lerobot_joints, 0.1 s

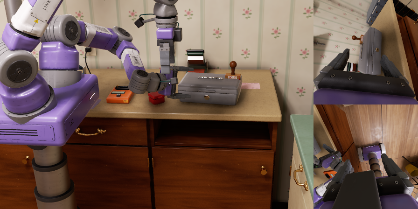R joints -41 40 -11 93 -11 59 39, 425 58 1150, 0 0 -100, 0 -100 0, 94. L joints 71 88 51 129 -15 -106 25, 458 338 984, 72 65 -25, -10 -26 -96, 93. Torso joints 354. Camera 617 -1209 1567, -17 90 -40, 99 16 -5
{"right_j1.pos": -41.5, "right_j2.pos": 39.9, "right_j3.pos": -10.9, "right_j4.pos": 92.7, "right_j5.pos": -11.5, "right_j6.pos": 59.4, "right_j7.pos": 39.3, "right_grip.pos": 100, "left_j1.pos": 70.7, "left_j2.pos": 87.8, "left_j3.pos": 51.4, "left_j4.pos": 129.3, "left_j5.pos": -14.8, "left_j6.pos": -105.6, "left_j7.pos": 24.6, "left_grip.pos": 99, "t1.pos": 353.7}

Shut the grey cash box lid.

{"right_j1.pos": -41.5, "right_j2.pos": 39.9, "right_j3.pos": -10.9, "right_j4.pos": 92.7, "right_j5.pos": -11.5, "right_j6.pos": 59.4, "right_j7.pos": 39.3, "right_grip.pos": 100, "left_j1.pos": 71.3, "left_j2.pos": 86.4, "left_j3.pos": 50.9, "left_j4.pos": 132.2, "left_j5.pos": -15.3, "left_j6.pos": -105.3, "left_j7.pos": 24.3, "left_grip.pos": 100, "t1.pos": 353.7}
